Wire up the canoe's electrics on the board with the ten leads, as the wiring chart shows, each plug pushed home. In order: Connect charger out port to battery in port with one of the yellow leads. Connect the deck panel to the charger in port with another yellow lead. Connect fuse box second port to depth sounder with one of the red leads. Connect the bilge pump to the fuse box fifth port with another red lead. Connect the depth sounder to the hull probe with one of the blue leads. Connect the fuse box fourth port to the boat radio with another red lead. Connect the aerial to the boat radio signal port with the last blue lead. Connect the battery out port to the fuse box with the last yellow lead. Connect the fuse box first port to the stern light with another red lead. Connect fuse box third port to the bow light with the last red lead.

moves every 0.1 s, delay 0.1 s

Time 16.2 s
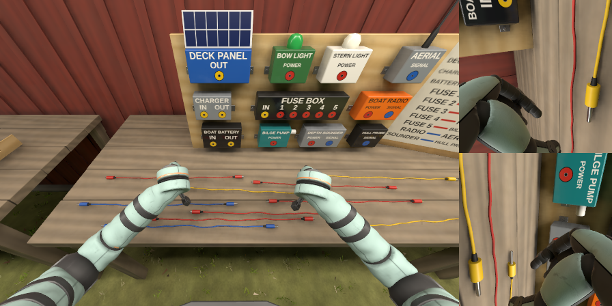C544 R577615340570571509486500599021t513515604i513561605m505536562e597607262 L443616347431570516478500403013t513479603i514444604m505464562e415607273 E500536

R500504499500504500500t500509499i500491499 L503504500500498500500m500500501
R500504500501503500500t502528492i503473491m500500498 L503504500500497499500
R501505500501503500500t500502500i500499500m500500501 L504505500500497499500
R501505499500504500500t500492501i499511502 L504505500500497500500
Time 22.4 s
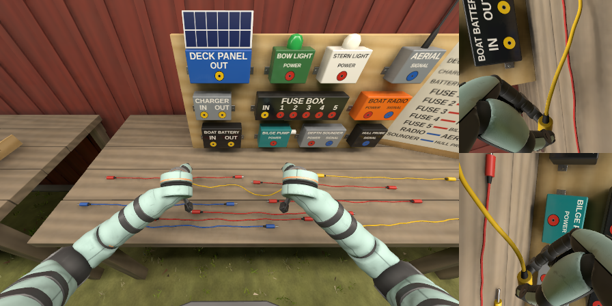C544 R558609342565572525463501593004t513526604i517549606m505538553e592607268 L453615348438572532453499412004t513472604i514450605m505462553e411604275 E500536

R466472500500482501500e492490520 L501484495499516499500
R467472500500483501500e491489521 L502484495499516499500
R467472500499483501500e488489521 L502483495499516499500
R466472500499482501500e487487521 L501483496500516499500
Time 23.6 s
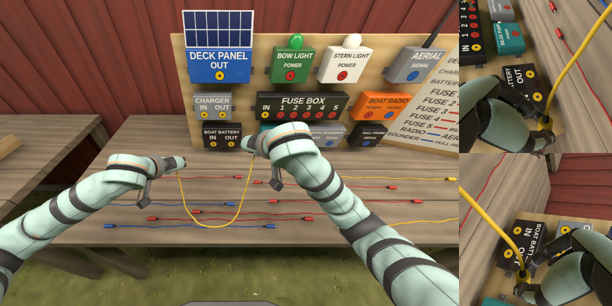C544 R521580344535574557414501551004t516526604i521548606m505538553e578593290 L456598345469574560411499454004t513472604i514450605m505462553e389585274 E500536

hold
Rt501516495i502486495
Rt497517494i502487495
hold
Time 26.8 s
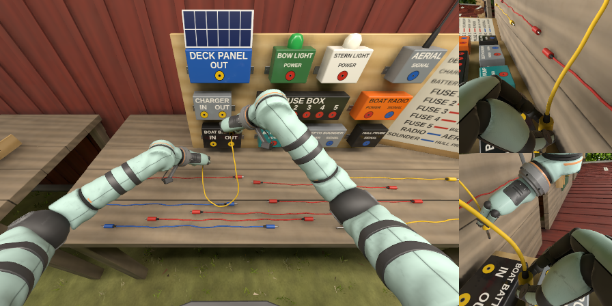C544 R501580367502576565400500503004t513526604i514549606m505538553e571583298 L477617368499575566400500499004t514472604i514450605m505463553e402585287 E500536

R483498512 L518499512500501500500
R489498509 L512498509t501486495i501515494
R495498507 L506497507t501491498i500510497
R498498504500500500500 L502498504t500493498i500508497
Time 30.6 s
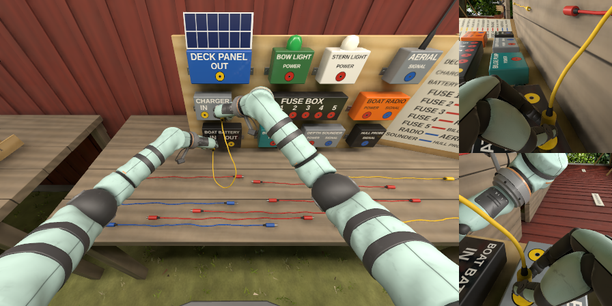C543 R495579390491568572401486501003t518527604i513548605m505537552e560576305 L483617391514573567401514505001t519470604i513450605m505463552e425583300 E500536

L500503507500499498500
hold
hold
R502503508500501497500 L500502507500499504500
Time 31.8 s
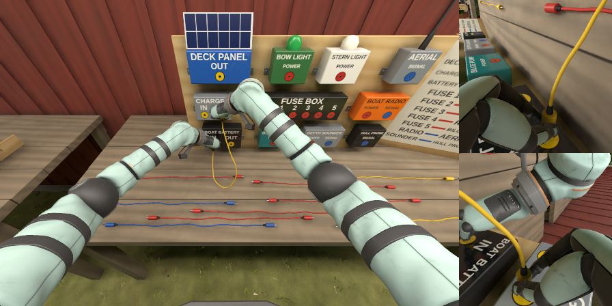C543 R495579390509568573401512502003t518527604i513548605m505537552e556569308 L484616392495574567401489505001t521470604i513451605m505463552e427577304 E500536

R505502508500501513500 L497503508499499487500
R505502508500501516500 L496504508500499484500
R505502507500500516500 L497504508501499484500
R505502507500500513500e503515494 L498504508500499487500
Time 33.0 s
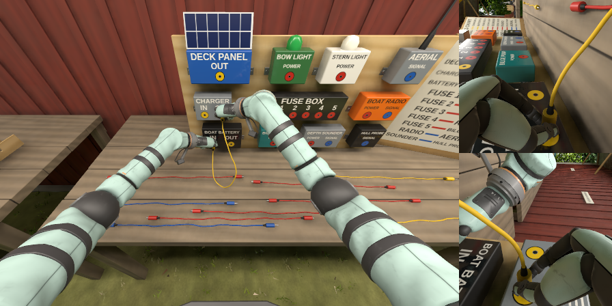C544 R495580391488568572402481502003t517527604i513548605m505537552e559578304 L483616392518572567402519505000t521470604i513451605m505463552e426584300 E500536

R501502508500501488500
R501502509500501485500
R501501509500501483500
R501501509500501483500
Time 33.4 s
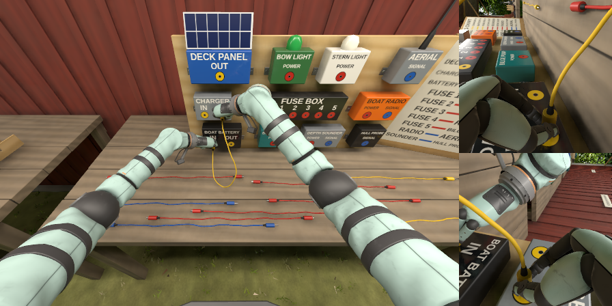C544 R495580392499569573400497501003t517527604i513548605m505537552e557573306 L483616392518572567402519505001t521470604i513451605m505463552e426584300 E500536

R502501508500501486500
R502501507499501490500
hold
R504501507500500498500
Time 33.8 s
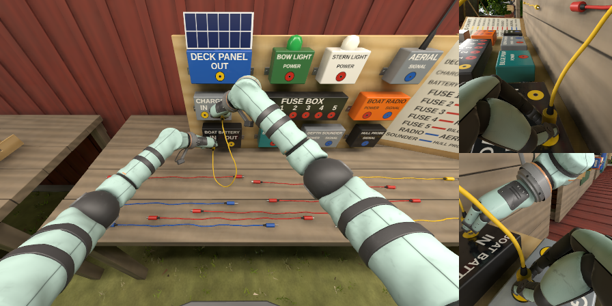C544 R494579393513568572402517502003t518527604i513548605m505537552e552566308 L483616392518572567402519505000t521470604i513451605m505463552e426584300 E500536

hold
hold
R504501505500501502500t499526489i505475487 L500503505t498476489i505524488
R504501504500501504500t499509497i501491497 L500502504t499492497i502509497
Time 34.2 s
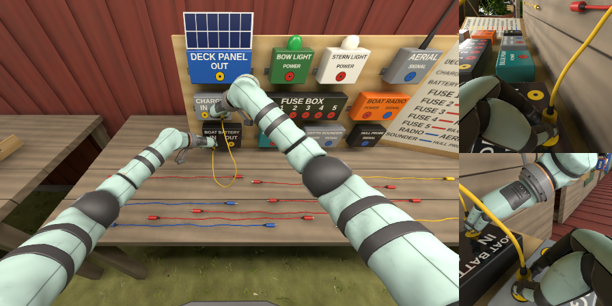C544 R494579393514568572402519501003t518527604i513548605m505537552e552565308 L483616392518572567402519505000t521470604i513451605m505463552e426584300 E500536

R503501503500501507500t500499500i500501500 L500502503t500501500i500499500
R503501500500501509500t500499500i500501500 L501500501i500499500
R502500498500500509500t500498500i500501500 L501499499t499502500i499499500
R501498495500500509500t500498500i500501500 L501498496502499501500i500499500
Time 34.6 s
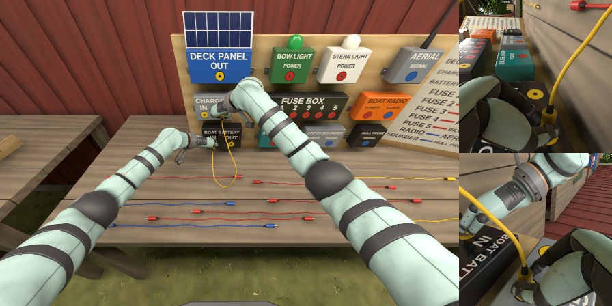C544 R494580392508569572400509502006t518525604i513550606m505537552e554569306 L483616391517572567402519505004t521472604i513448605m505463552e425584298 E500536

R501495492501500506500t499495500i500505500m500500502 L501498493508499502500t498506500i500496500m500500502
R501493491501500503500t497496500i500507499 L501499490512498504500t495507501i500494500
R501493492t496498500i500506500m500500504 L501500489515497505500t494506501i500496500m500500504e488510489
R500494493t496500500m500498505 L502501490516498505500t495502500m500500505
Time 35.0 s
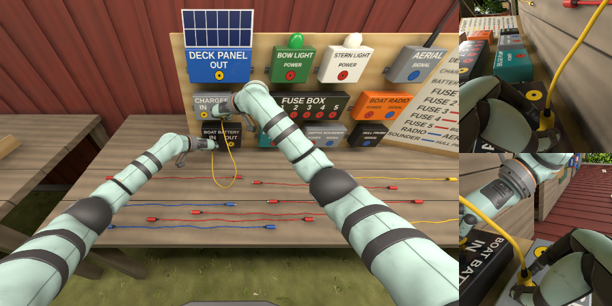C544 R494579389502569572400500502012t517521604i513555605m505537554e557573304 L483616389513566574401515504011t519477604i513444605m505463554e420587294 E500536

R500495494t497500500m500499507 L502502491516498505500t496500500m500500505
R500495495m500500505 L502502491516498505500
R501494495 L502502491516498505500
R501493494m500500502 L502501491516498505500m500500502
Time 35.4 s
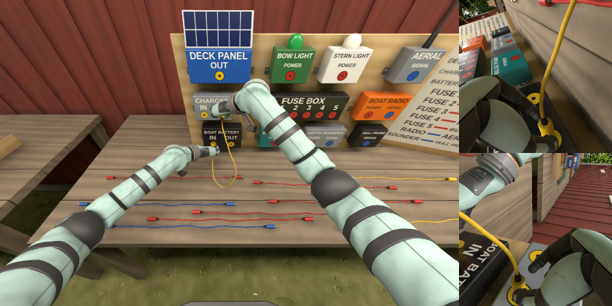C544 R494577387501569572400500502014t513521604i513558606m505536561e558573304 L483617386506547588400507504014t513479604i513442605m506463559e417593288 E500536

R501495494m500500501 L502501492513498504500
R500496496 L502501494509498503500
L501500496505499501500m500500501
Lm500500501
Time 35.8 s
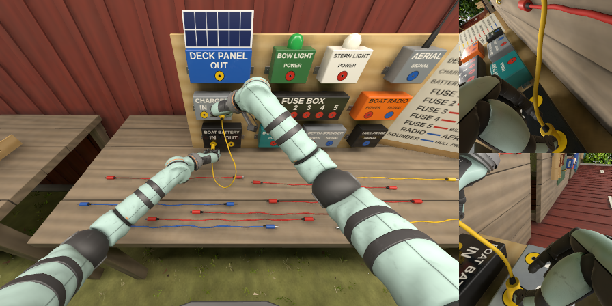C544 R494575385501569572400500502014t513521604i513558606m505536562e559573304 L483618383502529596400500501014t513479604i513442605m506463561e419601282 E500536

hold
R501498498 Lm500500501
R501498498 L501498499
hold
hold
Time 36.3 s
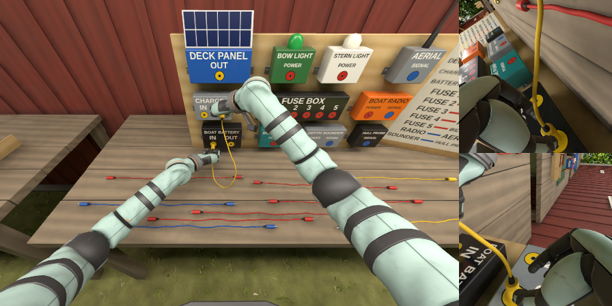C544 R494575385501569572400500502014t513521604i513558606m505536562e559573304 L483618383501528596400500501014t513479604i513442605m506463562e419602282 E500536

L501499498t500495500i500505500
L501499497
Lt500495500i500505500
L502498498t500496500i500505500
L502498498t499496500i500505500
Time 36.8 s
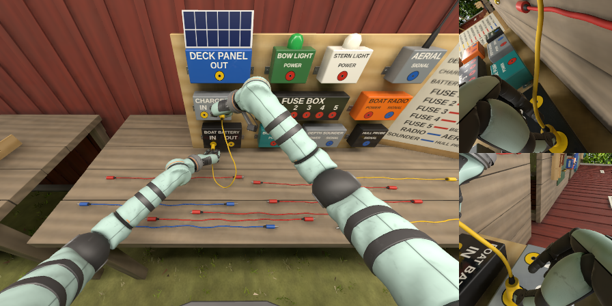C544 R494575385501569572400500502014t513521604i513558606m505536562e559573304 L483618383501528596400500501007t513474605i513446605m506463562e419602281 E500536

Lt500496500i501505500
Lt500495498i501506498
Lt502482493i503518492m500500498
Lt504471485i506527484m500500497
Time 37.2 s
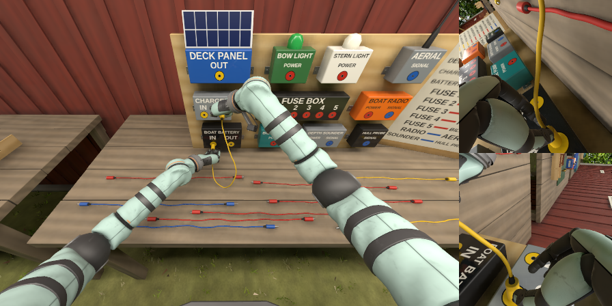C544 R494575385501569572400500502014t513521604i513558606m505536562e559573304 L484618383501528596400500501000t513470604i514453605m506463562e419602281 E500536

Lt505468482i506529481
L500498498t504468481i505530480m500500497
L500498499
L500498500500500501500t504470483i506528482m500500497
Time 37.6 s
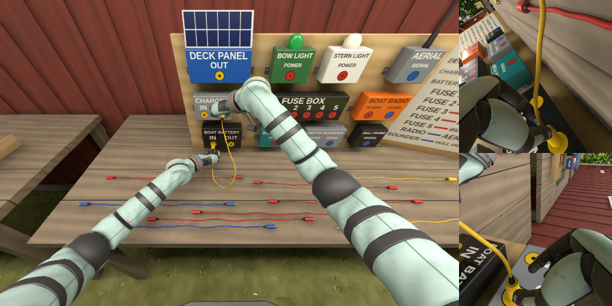C544 R494575385501569572400500502014t513521604i513558606m505536562e559573304 L484618383501528596400500501000t513467603i514455604m506463559e419602281 E500536

L500497501500500503500t504473485i505526484
L499498504500500507500t503475488i504524487m500500497
L499499506500500509500t503478490i504522489
L499499507t503479491i504520490m500500498
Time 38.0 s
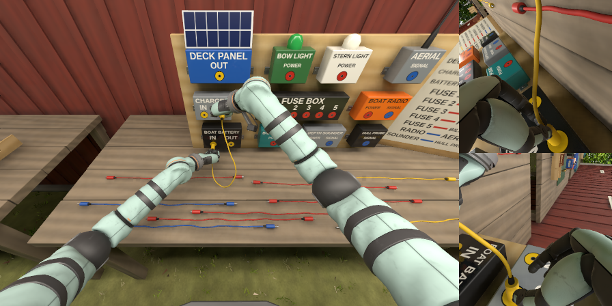C544 R494575385501569572400500502014t513521604i513558606m505536562e559573304 L483618384500528596400493502000t513467603i514454604m506463555e419601283 E500536

L499499508500499499500t502480492i503519491m500500498
L499499507501500491500t502482493i503518492
L499499506501500486500t502483493i503516493m500499498
L498499505500500487500t502484493
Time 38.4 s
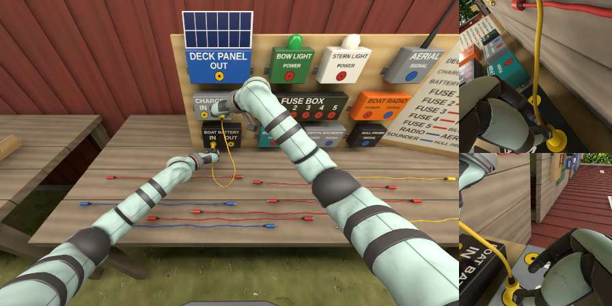C544 R494575386501569572400500502014t513521604i513558606m505536562e559573305 L483618385501527596400500502000t513468604i514455605m506463553e419600284 E500536

L499499504500500490500t501485494i502514494
L499499504500499494500t501486495
hold
Lt501485494
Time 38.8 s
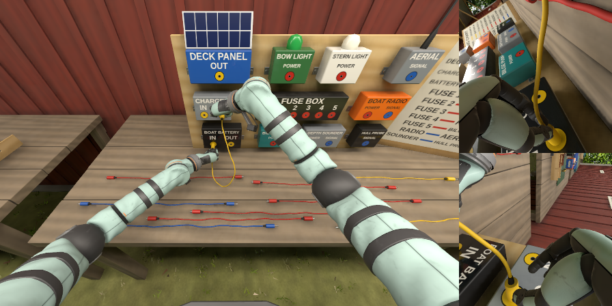C544 R494575386501569572400500502014t513521604i513558606m505536562e559573305 L483618386504527596401512501000t514468604i516455605m506462552e416598286 E500536

hold
hold
L500499504500500504500t501484494i501516493
L500499505500500508500
L500499506500500513500
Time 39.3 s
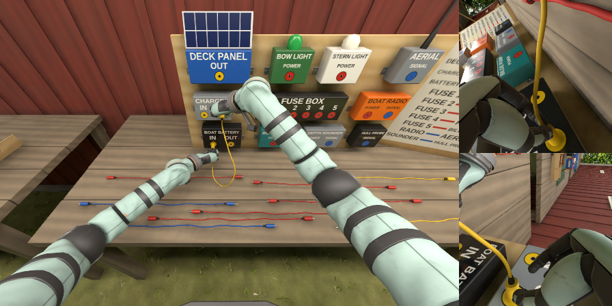C544 R494575386501569572400500502014t513521604i513558606m505536562e559573305 L483618386503528596400508501000t513468604i514454605m506462552e417598285 E500536

L500498506500500516500e512503503
L499498507500500511500t502485494i503514494
L499499507501499502500
L499499507501499493500
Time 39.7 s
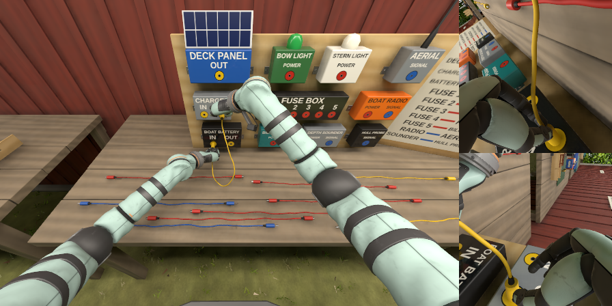C544 R494575386501569572400500502014t513521604i513558606m505536562e559573305 L483618386499528596400492502000t514468604i516455605m506462552e420600285 E500536

L499500507500500486500t500484494i499515493
L499499506500500486500t501483493i498516492
L499497506500500490500t502483493i499516492
L498493506501499494500t501485494i502514494
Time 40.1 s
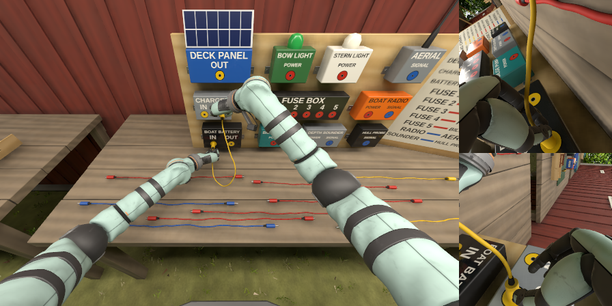C544 R494575385501569572400500502014t513521604i513558606m505536562e559573304 L484619386504528596400509502000t515465603i514458603m506462552e418598285 E500536

Lt499488495i502510496
hold
L497494506t498489496i500508497
Lt497492497i498506497
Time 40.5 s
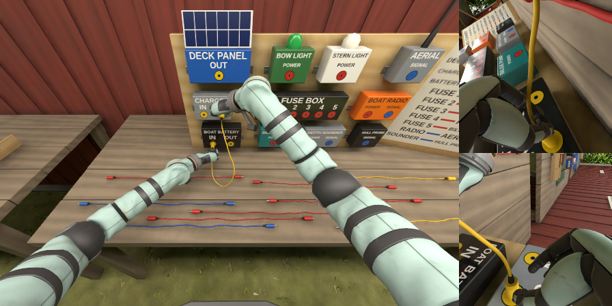C544 R494575385501569572400500502014t513521604i513558606m505536562e559573305 L483619386505528596401512501000t516465604i517458604m506462552e416597286 E500536

Lt498495498i498506498
Lt499496499i500504499
Lt499500500i500500499m500501502
L499493502t499508501i499492501m500502506
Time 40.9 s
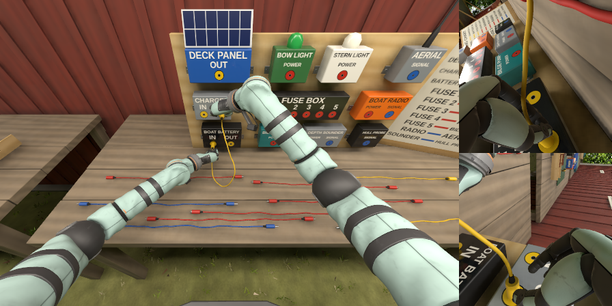C544 R494575385501569572400500502014t513521604i513558606m505536562e559573304 L483620386505528596401512501000t515465604i515457605m506462552e416596286 E500536

L499494501t498513501i498486501m500500507
L500495500t498513500i498486501m499500508
L501495499i497485501
L502497498t499503500i497488501m500500502
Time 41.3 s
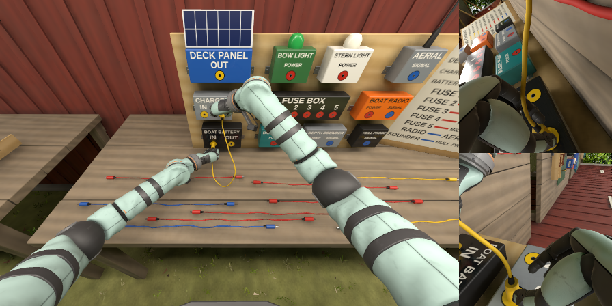C544 R494575385501569572400500502014t513521604i513558606m505536562e559573304 L483619386504528596401512501011t513477604i514445605m505463561e417596286 E500536

L504497496500500504500i499497500m500500501
L503495495500500507500i500502500e511513492
L500495495500500508500e510511493
L500495496501500507500e508507496
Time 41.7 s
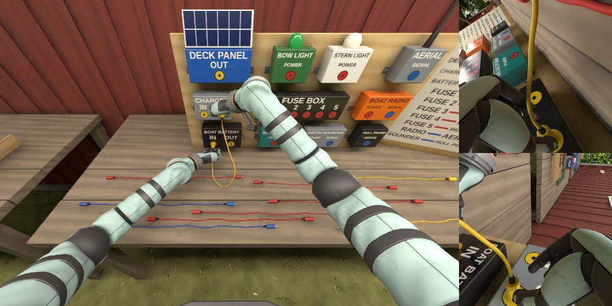C544 R494575385501569572400500502014t513521604i513558606m505536562e559573304 L484618385503528596400505501015t512479604i512440605m505463562e419600283 E500536

L500496497500500504500
hold
hold
hold
L501498498t500495500i500504500
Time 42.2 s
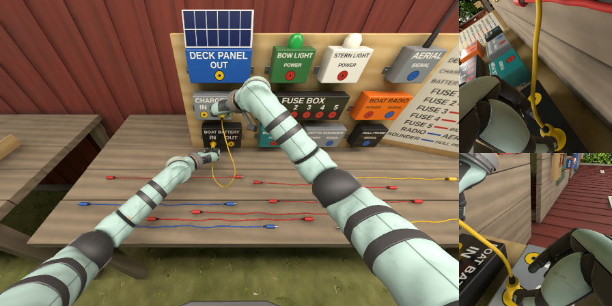C544 R494575385501569572400500502014t513521604i513558606m505536562e559573304 L483618385501528596400500501014t512479604i512442605m505463562e421602282 E500536

L501498497
L501498497t500495500i500504500
L501498497t500495500i500504500
Lt500496500i500504500
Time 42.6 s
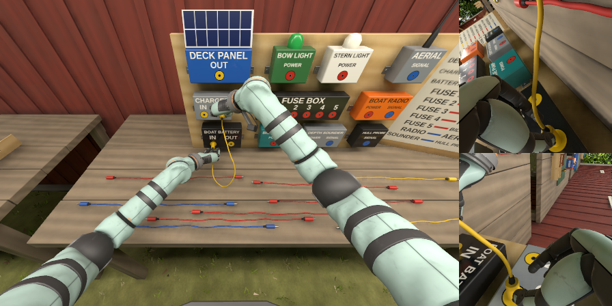C544 R494575385501569572400500502014t513521604i513558606m505536562e559573304 L483618384501528596400500501007t512474605i513445605m505463562e421602281 E500536

Lt500496500i500505500
Lt500497500i500505500
Lt500499500i500501500
Lt501489496i502510496m500500499
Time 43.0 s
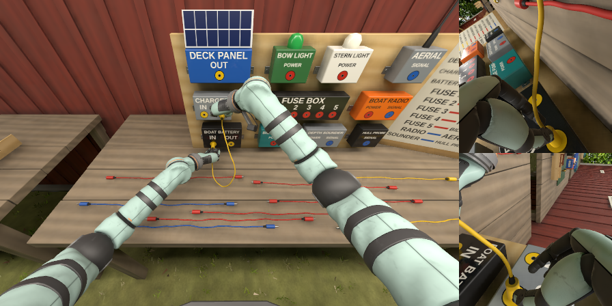C544 R494575385501569572400500502014t513521604i513558606m505536562e559573304 L483618384501528596400500501000t513470605i513451605m505463562e421603281 E500536

Lt503478491i504520491m500500497
L500498499t503473487i505524487
L500498499t504470483i506527484m500500497
L500498500501500502500t504471484i506526485m500500497
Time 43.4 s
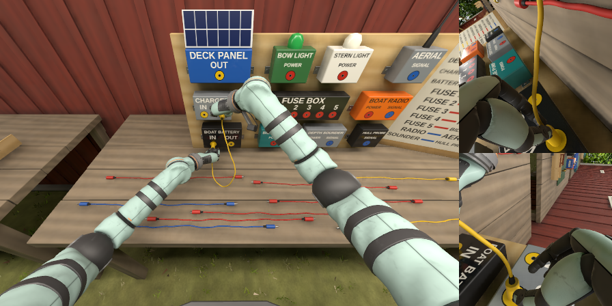C544 R494575385501569572400500502014t513521604i513558606m505536562e559573304 L483618384501528596400500501000t513467604i514454604m505463560e421603281 E500536

L500498502501500504500t503473486i505525486
L500498505500500506500t503475487i505523487m500500497
L499499507500499508500t503477489i504521489
L499499508t502480491i503519491m500500498
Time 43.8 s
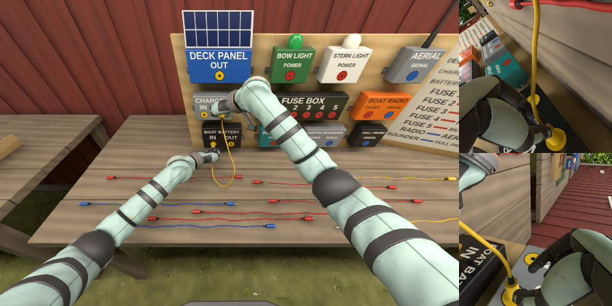C544 R494575385501569572400500502014t513521604i513558606m505536562e559573305 L483618385500527596400493501000t513466604i514453604m505463557e421602283 E500536

L499499509500500499500i503518492m500500498
L499500509500500491500t502481492m500500498
L499500509500500486500t501482492i502517492m500500498
L500499508500500486500m500499498
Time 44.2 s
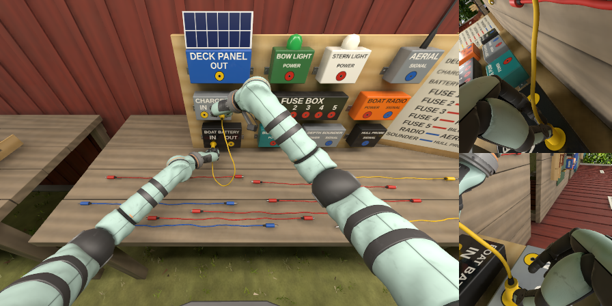C544 R494575386501569572400500502014t513521604i513558606m505536562e559573305 L483618387501528596400500501000t514467604i515454604m505463554e421601285 E500536

L499499508500499490500
L498499508500499494500t502477489i504520490
Lt503474487i505522489
Lt503472485i505524487
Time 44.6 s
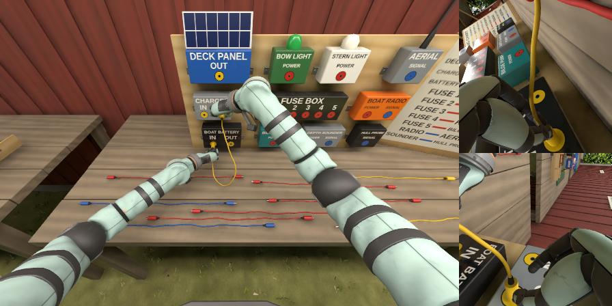C544 R494575386501569572400500502014t513521604i513558606m505536562e558573306 L483618387505527596401512501000t513467604i514455603m505462553e417597287 E500536

hold
Lt503473486
L499498507t502481491i503516492m500501502
L499498506t500498498i500500499m500501503
L499498505t499511501i499489502m500501508
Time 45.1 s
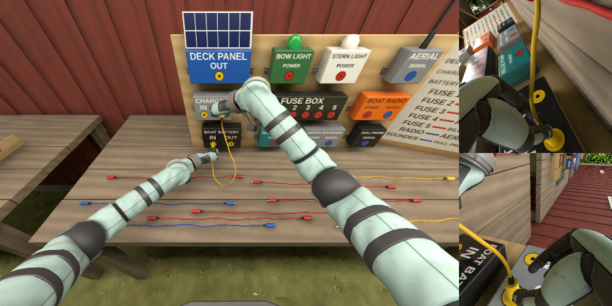C544 R494575386501569572400500502014t513521604i513558606m505536562e558573306 L483618387505527596401513501000t514467604i514454603m505462554e417597287 E500536

L500498503t499513501i498487502m500501507
L500498500t499513501i498485503
L501498499500500501500t500506500i498484503m500500503
L503497497500500504500t500501500i499495501e509509494
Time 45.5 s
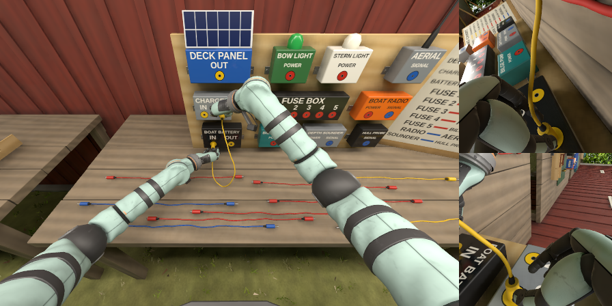C544 R494575385501569572400500502014t513521604i513558606m505536562e559573304 L483618386504528596401512501014t513479604i513442605m505464561e418598285 E500536

L502496495501500507500i500502500e513513491
L501496495501500508500
L501497496500500507500
L500498498500499504500
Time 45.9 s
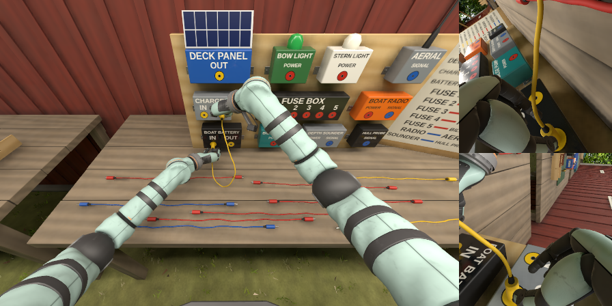C544 R494575385501569572400500502014t513521604i513558606m505536562e559573304 L483618385502527596400502502014t513479604i513441605m505464562e421603282 E500536

hold
L500498500500500500500
hold
hold
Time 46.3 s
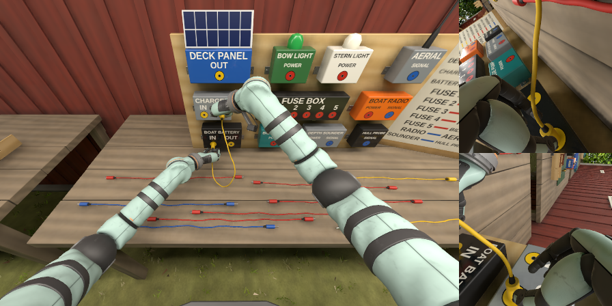C544 R494575385501569572400500502014t513521604i513558606m505536562e559573304 L483618385501528596400500501014t513479604i513442605m505464562e423603281 E500536

hold
hold
L501497498
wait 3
R502496493500501500500 L500496493499499500500
